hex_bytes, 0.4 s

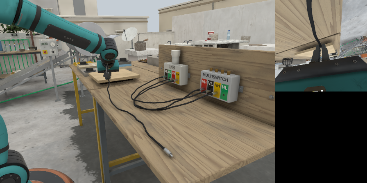R -178 226 1028, -17 74 65, -97 -1 -25, 7. Camera 317, -1 30 96, 100 3 0

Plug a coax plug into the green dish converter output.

86E5D576E9BD9E0A73FFF
